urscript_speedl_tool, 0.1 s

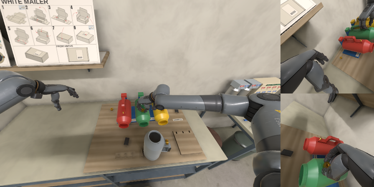R 19 526 424, -1 100 -1, -86 0 50, 17, tips 17 30 123, 25 63 124, 6 64 124, -13 42 57. L -405 385 371, -1 100 0, -35 0 -94, 87, tips 17 5 123, 28 -98 125, 6 -99 125, -17 -99 121. Base. Head -5 41. Camera 722, 0 66 75, 100 0 0

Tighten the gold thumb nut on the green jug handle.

speedl(in_tool([-0.004, 0.000, 0.000, 0.00, 0.00, 0.00]), a=5) # right
rq_move(249) # right
set_thumb([-0.020, -0.115, 0.045]) # right
set_index([0.005, 0.054, 0.021]) # right
set_middle([0.000, 0.059, 0.025]) # right
set_ring([0.000, 0.000, 0.000]) # right
speedl(in_tool([0.000, 0.000, 0.000, 0.00, 0.00, 0.00]), a=5) # left
rq_move(23) # left
set_thumb([0.000, 0.000, 0.000]) # left
set_index([0.000, 0.000, 0.000]) # left
set_middle([0.000, 0.000, 0.000]) # left
set_ring([0.000, 0.000, 0.000]) # left
set_base([0.000, 0.000, 0.00])
set_head([0.00, 0.00])
